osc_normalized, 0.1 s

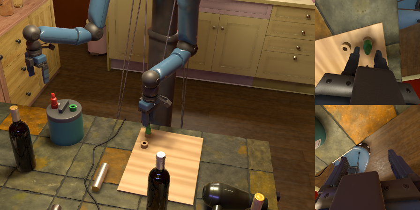R 465 -326 186, 0 0 -100, 0 -100 0, 94. L 326 225 97, 0 0 -100, -100 5 0, 36. Base. Camera 1361 918 1072, -69 -43 -58, -56 82 5

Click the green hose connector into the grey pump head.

[0.000, 0.000, 0.000, 0.000, 0.000, 0.000, -1.00, -0.002, 0.000, -0.042, 0.000, 0.000, 0.000, 0.22, 0.000, 0.000, 0.000]
